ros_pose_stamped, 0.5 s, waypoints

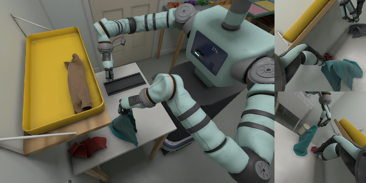R 538 -95 239, 5 15 -99, 33 93 16, 0, tips 10 36 104, 19 39 105, 3 42 105. L 538 93 241, 14 -11 -98, -95 25 -16, 0, tips 11 -32 106, 18 -42 105, 3 -41 105. Base. Camera 613 335 709, -26 -53 -80, -91 41 3
right_pose: {position: {x: 0.5383, y: -0.0947, z: 0.2395}, orientation: {x: 0.168, y: 0.982, z: 0.080, w: 0.014}}
right_gripper: {position: 0.0000}
right_thumb: {thumb_x: 0.0103, thumb_y: 0.0357, thumb_z: 0.1037}
right_index: {index_x: 0.0185, index_y: 0.0394, index_z: 0.1046}
right_middle: {middle_x: 0.0028, middle_y: 0.0421, middle_z: 0.1054}
left_pose: {position: {x: 0.5379, y: 0.0928, z: 0.2411}, orientation: {x: -0.607, y: 0.790, z: -0.085, w: 0.023}}
left_gripper: {position: 0.0000}
left_thumb: {thumb_x: 0.0112, thumb_y: -0.0316, thumb_z: 0.1062}
left_index: {index_x: 0.0179, index_y: -0.0416, index_z: 0.1053}
left_middle: {middle_x: 0.0034, middle_y: -0.0410, middle_z: 0.1054}
base: {forward: 0.0000, left: 0.0000, turn_left: 0.000}

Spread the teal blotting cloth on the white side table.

right_pose: {position: {x: 0.5401, y: -0.0930, z: 0.2551}, orientation: {x: 0.169, y: 0.982, z: 0.087, w: 0.017}}
right_thumb: {thumb_x: 0.0121, thumb_y: 0.0382, thumb_z: 0.1028}
right_index: {index_x: 0.0192, index_y: 0.0416, index_z: 0.1046}
right_middle: {middle_x: 0.0030, middle_y: 0.0418, middle_z: 0.1049}
left_pose: {position: {x: 0.5398, y: 0.0933, z: 0.2567}, orientation: {x: -0.604, y: 0.791, z: -0.089, w: 0.028}}
left_thumb: {thumb_x: 0.0144, thumb_y: -0.0571, thumb_z: 0.0974}
left_index: {index_x: 0.0161, index_y: -0.0280, index_z: 0.0992}
left_middle: {middle_x: 0.0037, middle_y: -0.0361, middle_z: 0.1024}
